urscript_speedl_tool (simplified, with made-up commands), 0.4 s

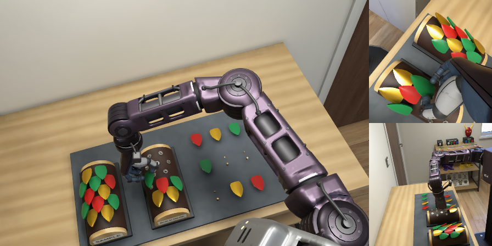R -156 830 396, 60 80 -5, -79 58 -22, 16, tips 14 19 91, 15 58 92, 5 38 54, -8 35 49, -18 34 44. Base. Camera 961, -7 83 55, 100 8 0

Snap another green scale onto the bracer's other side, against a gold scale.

speedl(in_tool([0.008, 0.079, 0.059, 0.03, 0.00, 0.02]), a=5)
rq_move(253)
set_thumb([0.000, 0.000, 0.000])
set_index([0.000, 0.000, 0.000])
set_middle([0.000, 0.000, 0.000])
set_ring([0.000, 0.000, 0.000])
set_little([0.000, 0.000, 0.000])
set_base([0.000, 0.000, 0.000])
